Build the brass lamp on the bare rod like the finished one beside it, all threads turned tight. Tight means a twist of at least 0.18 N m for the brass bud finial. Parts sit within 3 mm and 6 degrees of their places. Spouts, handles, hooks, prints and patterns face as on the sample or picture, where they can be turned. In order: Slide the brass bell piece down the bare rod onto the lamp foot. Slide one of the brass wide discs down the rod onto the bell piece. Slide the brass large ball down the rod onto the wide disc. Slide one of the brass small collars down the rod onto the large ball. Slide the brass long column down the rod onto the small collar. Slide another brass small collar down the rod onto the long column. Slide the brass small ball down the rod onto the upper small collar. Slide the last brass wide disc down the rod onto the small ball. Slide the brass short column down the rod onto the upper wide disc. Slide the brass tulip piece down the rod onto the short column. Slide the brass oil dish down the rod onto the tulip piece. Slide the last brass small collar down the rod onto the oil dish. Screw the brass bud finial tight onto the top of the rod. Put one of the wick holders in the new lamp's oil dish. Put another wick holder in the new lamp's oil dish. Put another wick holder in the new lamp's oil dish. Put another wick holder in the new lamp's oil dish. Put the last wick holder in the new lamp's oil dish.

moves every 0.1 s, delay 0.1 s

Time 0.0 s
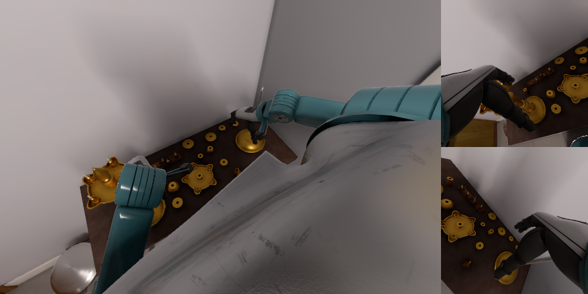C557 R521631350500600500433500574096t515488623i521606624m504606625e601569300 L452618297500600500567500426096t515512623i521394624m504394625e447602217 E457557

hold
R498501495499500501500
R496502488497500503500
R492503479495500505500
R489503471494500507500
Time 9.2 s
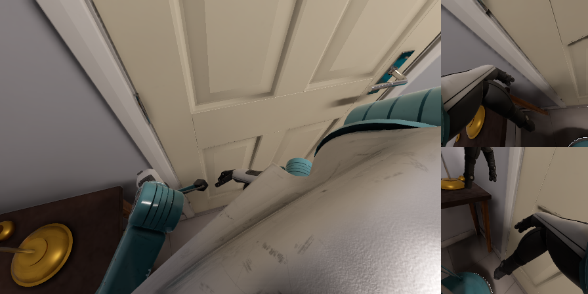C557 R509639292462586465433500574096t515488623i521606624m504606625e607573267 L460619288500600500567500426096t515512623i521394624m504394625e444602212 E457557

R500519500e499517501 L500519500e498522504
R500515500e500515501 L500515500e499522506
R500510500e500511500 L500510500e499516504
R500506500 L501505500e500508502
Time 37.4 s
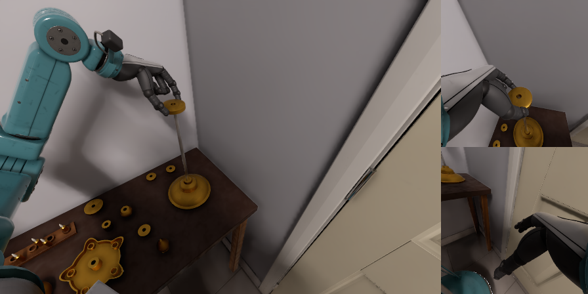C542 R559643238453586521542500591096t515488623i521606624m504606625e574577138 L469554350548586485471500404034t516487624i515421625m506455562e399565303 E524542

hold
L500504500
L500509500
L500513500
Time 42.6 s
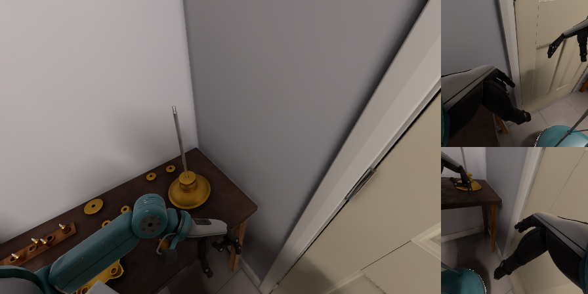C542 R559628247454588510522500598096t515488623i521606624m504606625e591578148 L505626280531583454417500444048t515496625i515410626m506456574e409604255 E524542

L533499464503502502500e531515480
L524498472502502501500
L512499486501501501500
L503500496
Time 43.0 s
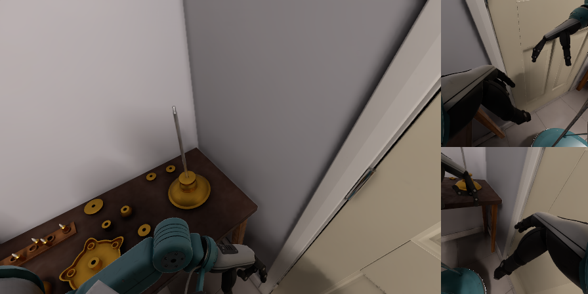C542 R559628247454588510522500598096t515488623i521606624m504606625e591578148 L516625269528585456416500446048t515496625i515410626m506456574e419609249 E524542

hold
hold
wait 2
B499501503
B495502513
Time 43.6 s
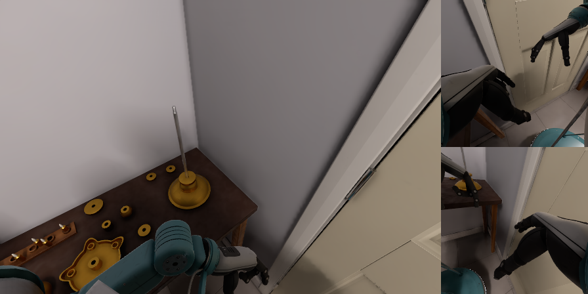C542 R559628247454588510522500598096t515488623i521606624m504606625e591578148 L515625268528585456416500446048t515496625i515410626m506456574e419609249 E524542

B490504527
B484507541
B480509552
B477510561
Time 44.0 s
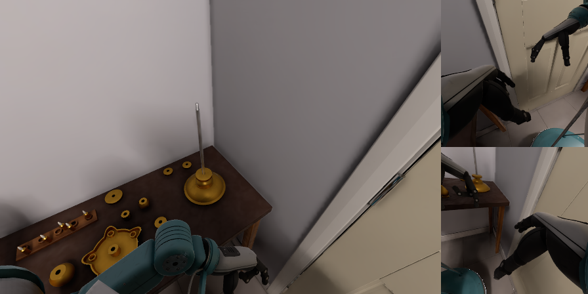C542 R559628247454588510522500598096t515488623i521606624m504606625e591578148 L515625268528585456416499446048t515496625i515410626m506456574e419609249 E524542

B474510567
B473510571
B473510571
B474510569
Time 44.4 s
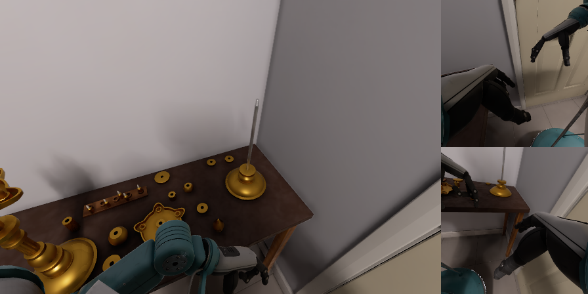C542 R559628247454588510522500598096t515488623i521606624m504606625e591578148 L516625268528585456416500446048t515496625i515410626m506456574e419609249 E524542

B476510564
B479509556
B483507545
R501500500 B487505533
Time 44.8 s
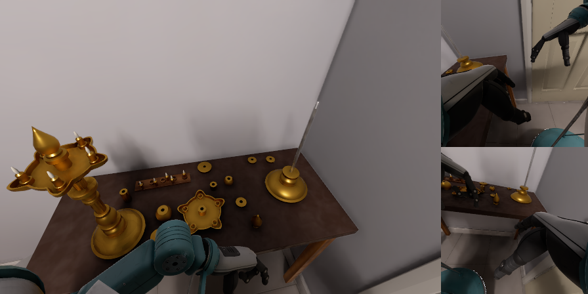C542 R559628247454588510522500598096t515488623i521606624m504606625e591578148 L516625268528585456416500446048t515496625i515410626m506456574e420609249 E524542

B492503520
B498502509
B501504510
B500509521
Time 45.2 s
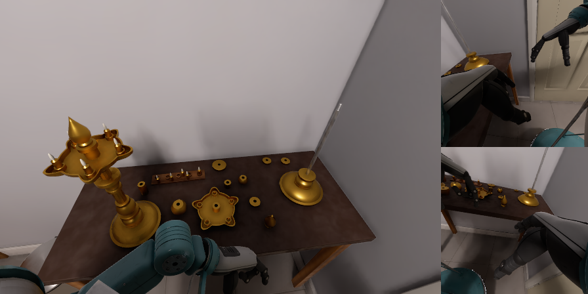C542 R559628247454588510522500598096t515488623i521606624m504606625e591578148 L515625268528585456416500446048t515496625i515410626m506456574e419609249 E524542

B499516536
B499521549
B499525559
B498528566
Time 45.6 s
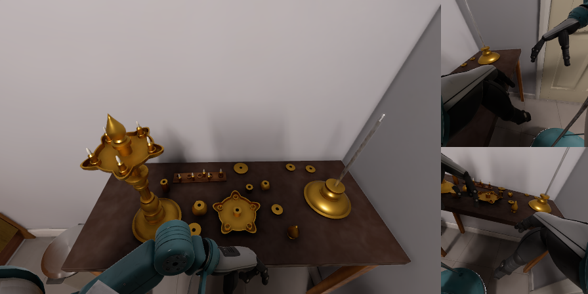C542 R559628247454588510522500598096t515488623i521606624m504606625e591578148 L515625268528585456416499446048t515496625i515410626m506456574e419609249 E524542

B498530571
B498530572
B498529571
B498528566
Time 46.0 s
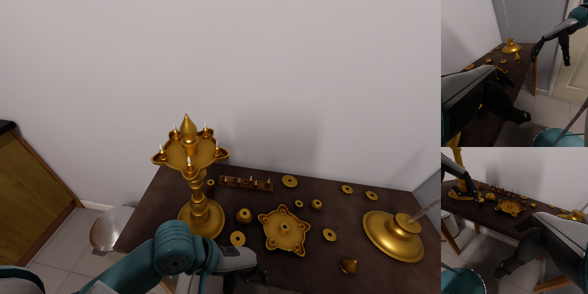C542 R559628247454588510522500598096t515488623i521606624m504606625e591578148 L515625268528585456416500446048t515496625i515410626m506456574e419609249 E524542

B498525559
B498520549
B499515537
B500510524
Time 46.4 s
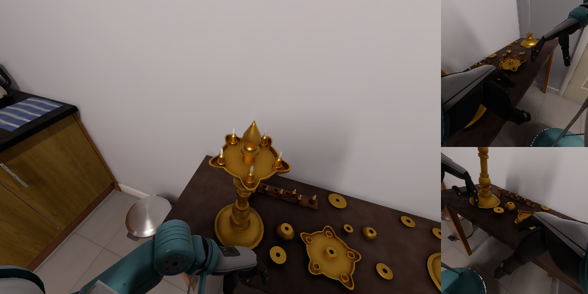C542 R559628247454588510522500598096t515488623i521606624m504606625e591578148 L516625268528585456416500446048t515496625i515410626m506456574e419609249 E524542

B500504510
hold
hold
B500500501 E493499
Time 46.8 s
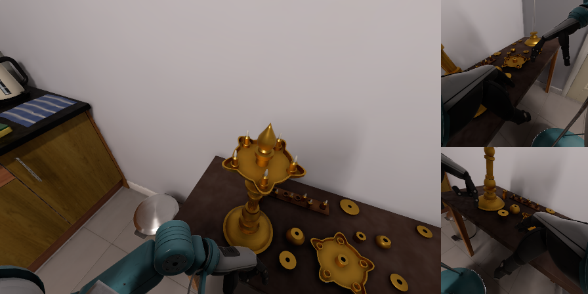C542 R559628247454588510522500598096t515488623i521606624m504606625e591578148 L515625269528585456416500446048t515496625i515410626m506456574e419609249 E524542

E472497
E440494
E408491
E387489
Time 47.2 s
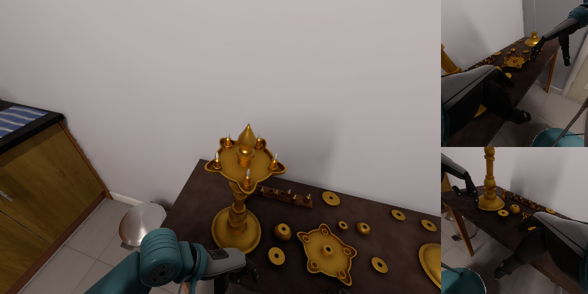C541 R553629259453588500501500600096t515488623i521606624m504606625e605578169 L506626271537585463429500429048t515496625i515410626m506456574e416609231 E512541

E382489
E396490
E427493
hold
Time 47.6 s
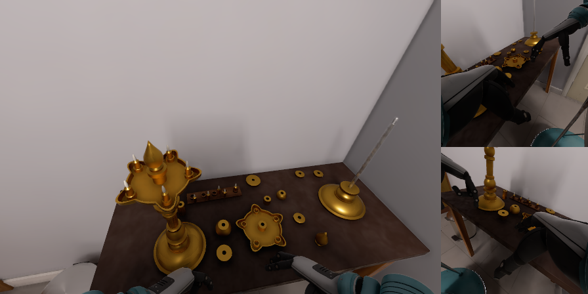C538 R532630279457588479456500590096t515488623i521606624m504606625e619579221 L485627269549585483468500405048t515496625i515410626m506456574e422611193 E485538

hold
hold
hold
hold
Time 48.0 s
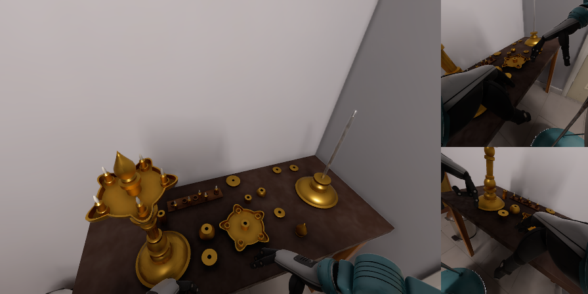C538 R529630281459588477451500587096t515488623i521606624m504606625e619580228 L482627268550585486474500404048t515496625i515410626m506456574e424611189 E482538

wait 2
Rm500499500
Ri498500500m500485500
Ri496500500m500453485
Ri495500500m501445465
Rm502460454
Ri498500500m502483465
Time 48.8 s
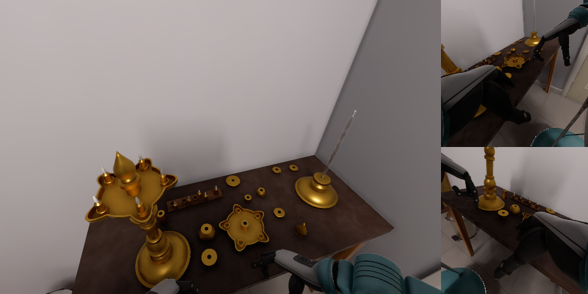C538 R529630281459588477451500587076t515488623i517605624m505553600e619580228 L482627268550585486474500404048t515496625i515410626m506456574e424611189 E482538

hold
hold
hold
R498503508499500501500t500505501i500495501m500500499 L491501501500499500500
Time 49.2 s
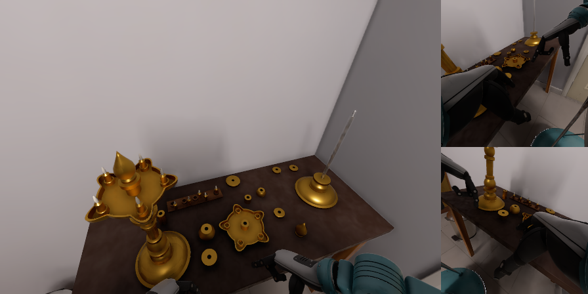C538 R529630281459588477451500587071t515488623i516605624m506543575e619580228 L482627268550585486474500404048t515496625i515410626m506456574e424611189 E482538

R495507518499500503500t500511501i500489501 L481502501500498499500
R490510528498499504500t500513501i500491501 L471503502500496499500
R486510536497500505500t500506500i500494500 L463503502500495499500
R482508542497501505500t500505500i500495500 L456503502500494500500
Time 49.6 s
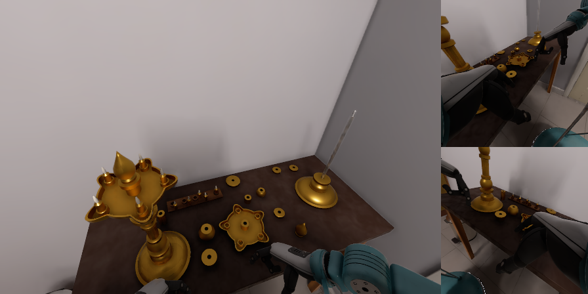C538 R526633290455586475451500587054t515500624i516595625m506544574e617585240 L473628268552585488478500402048t515496625i515410626m506456574e416608185 E482538

R478505544497502505500t500509501i500489501m500500499 L451503502500492500500
R473498542499505503500t500502500i500498500m499500500 L450503501500491500500
R468492538500507501500m500500501 L450502501500490500500e483484483
R463487532501509498500m500500501 L450501500500490500500e487485483
